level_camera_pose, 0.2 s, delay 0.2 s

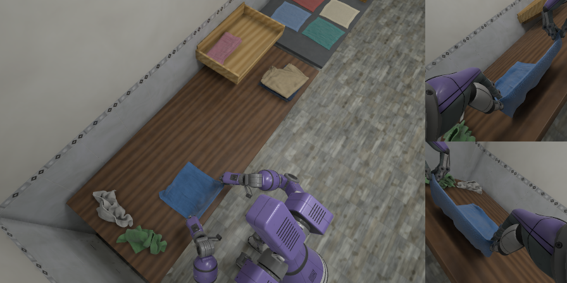R 94 1431 379, -25 97 7, -93 -26 26, 0, tips 15 39 125, 20 55 127, 4 52 125, -12 47 122. L -71 1431 166, -13 97 22, 49 26 -83, 0, tips 18 -38 125, 24 -54 126, 5 -53 126, -13 -47 121. Base. Camera 1583, 2 91 41, 100 -2 0
R524858345475597507407474526000t500500500i500500500m500500500r500500500 L482858291487597522549526417000t500500500i500500500m500500500r500500500 B500500500

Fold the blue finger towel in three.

R530865340483598505405482527000t504533484i500478490m501490495 L488865287491598515549518415000t501466483i496519492m499510495
